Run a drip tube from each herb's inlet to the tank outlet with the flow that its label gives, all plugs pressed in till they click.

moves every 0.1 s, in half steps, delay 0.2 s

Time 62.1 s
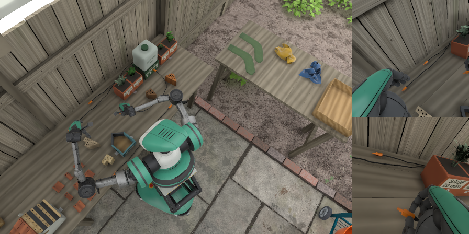C565 R428909448479597492463500593000t518535606i518557608m507544563r490541557l479540552e529855455 L386842384518597513559500419096t515512623i521394624m504394625r487393622l472396602e398856300

R541448541488528497500r499501499l500501500e527472506
R547448547488532497500
R552454550488532497500
R554462550486532497500
R554468552486530497500
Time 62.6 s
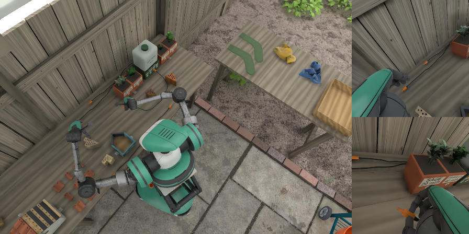C565 R439897457479597488486510599001t518535606i518557608m507545562r490542556l478542551e537849457 L386842384518597513559500419096t515512623i521394624m504394625r487393622l472396602e398856300

R556478554486530499500
R556482556488532501500
R558488558488532501500
R560492558486532501500
R562498560486532501500
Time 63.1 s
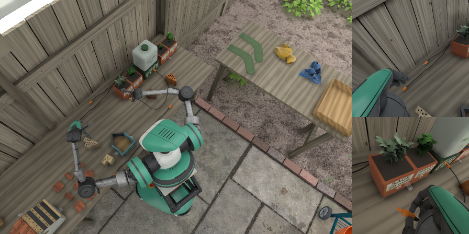C565 R453890471474595482515522596001t518535606i518557608m507545562r490542556l478542551e548849459 L386842384518597513559500419096t515512623i521394624m504394625r487393622l472396602e398856300

R563500562488532503500
R562504560488530505500
R560508558488530505500
R552510550490528505500
R541512541492524503500
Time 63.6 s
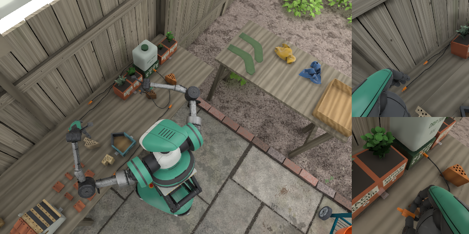C565 R470890487465591480540534585001t518535606i518557608m507545562r490542556l478542551e561852460 L386842384518597513559500419096t515512623i521394624m504394625r487393622l472396602e398856300

R530514528494518502500
R519514517496512502500
R511510509498506502500
hold
hold
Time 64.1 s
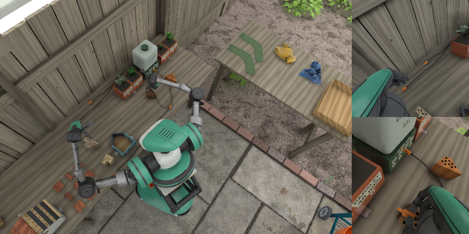C565 R479894495459589481553541575001t518535606i518557608m507545562r490542556l478542551e566854460 L386842384518597513559500419096t515512623i521394624m504394625r487393622l472396602e398856300

hold
R481500511
R464502525e460490501
R450506536
R447508540
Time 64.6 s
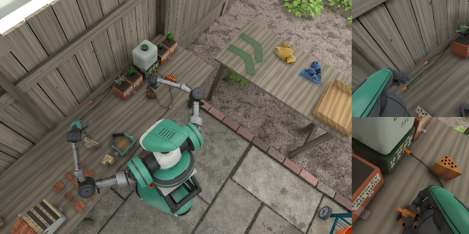C565 R476894497458589481553541574001t518535606i518557608m507545562r490542556l478542551e561854460 L386842384518597513559500419096t515512623i521394624m504394625r487393622l472396602e398856300

R451522538
R460536531
R475554518
R490564507i507473475r500501500
R496558504
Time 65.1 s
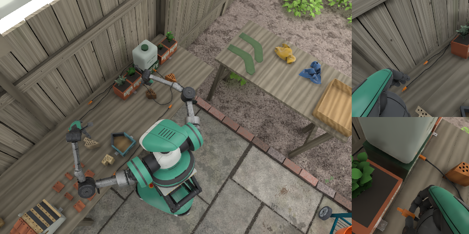C565 R464900506459589481553541575001t518535606i518557608m507545562r490542556l478542551e548856460 L386842384518597513559500419096t515512623i521394624m504394625r487393622l472396602e398856300

R496540502
R498522500
hold
hold
R500498500
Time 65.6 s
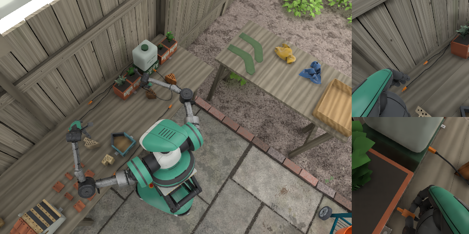C565 R463911507459589481553540575001t518535606i518557608m507545562r490543556l478542551e547860460 L386842384518597513559500419096t515512623i521394624m504394625r487393622l472396602e398856300

hold
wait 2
R502500500500500502500
R504500500
R502500502
R496500504
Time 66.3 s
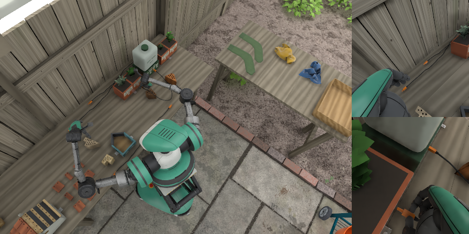C565 R464911507458589481553541575001t518535606i518557608m507545562r490543556l478542551e548860460 L386842384518597513559500419096t515512623i521394624m504394625r487393622l472396602e398856300

R494500504
R492500503
R492500505
R492500505
hold
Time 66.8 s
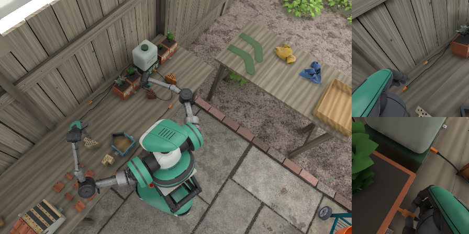C565 R462911508458589481553541575001t518535606i518557608m507545562r490543556l478542551e545860460 L386842384518597513559500419096t515512623i521394624m504394625r487393622l472396602e398856300

hold
R500498502
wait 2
R496498502t502526481
R492498505500502500500
R490498507
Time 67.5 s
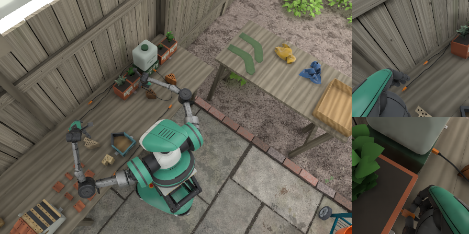C565 R462911509458589481553541575001t518535606i518557608m507545562r490543556l478542551e544860460 L386842384518597513559500419096t515512623i521394624m504394625r487393622l472396602e398856300

R488500507
R490500507
hold
hold
hold
